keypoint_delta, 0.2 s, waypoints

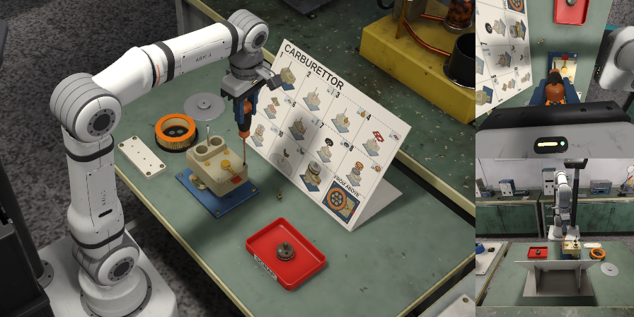R 14 1013 1080, 0 100 0, -68 0 -73, 31. Base. Camera 1292, 0 73 68, 100 0 0

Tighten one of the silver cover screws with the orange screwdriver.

R501504500483500467514500531 B500500500
